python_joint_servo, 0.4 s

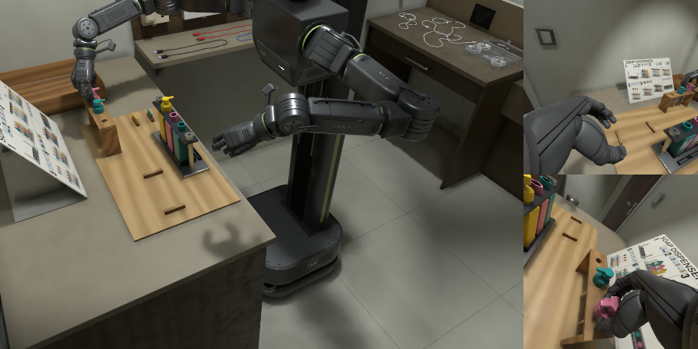R joints 90 41 -102 56 128 -56 -57, 646 -256 945, 0 0 -100, 51 86 0, 26, tips 13 19 104, 20 57 105, 5 58 105, -8 34 52, -17 33 47. L joints 123 97 -118 122 105 -45 34, 441 296 1060, 0 -65 -76, -100 -1 0, 36, tips 12 -15 104, 20 -63 106, 5 -63 106, -9 -34 56, -18 -33 50. Torso joints 718. Base. Camera 818 1045 1698, -41 -63 -66, -86 51 4
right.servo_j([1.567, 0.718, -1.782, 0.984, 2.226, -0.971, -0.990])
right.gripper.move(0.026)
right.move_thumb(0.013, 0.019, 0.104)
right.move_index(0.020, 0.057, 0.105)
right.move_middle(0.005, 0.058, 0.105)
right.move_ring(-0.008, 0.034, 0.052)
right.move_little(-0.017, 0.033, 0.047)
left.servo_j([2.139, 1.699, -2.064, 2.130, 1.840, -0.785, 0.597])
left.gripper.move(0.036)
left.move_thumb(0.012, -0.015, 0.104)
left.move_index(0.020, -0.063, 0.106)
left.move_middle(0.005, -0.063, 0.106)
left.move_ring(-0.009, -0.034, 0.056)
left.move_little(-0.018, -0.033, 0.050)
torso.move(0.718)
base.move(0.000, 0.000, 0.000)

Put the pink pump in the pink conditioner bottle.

right.servo_j([1.732, 0.730, -1.780, 1.007, 2.215, -1.105, -0.894])
right.gripper.move(0.011)
right.move_thumb(0.014, 0.039, 0.099)
right.move_index(0.019, 0.047, 0.102)
right.move_middle(0.005, 0.048, 0.102)
right.move_ring(-0.008, 0.034, 0.049)
right.move_little(-0.018, 0.033, 0.044)
left.servo_j([2.133, 1.700, -2.071, 2.131, 1.837, -0.774, 0.592])
left.move_thumb(0.013, -0.014, 0.105)
left.move_middle(0.005, -0.064, 0.105)
torso.move(0.722)
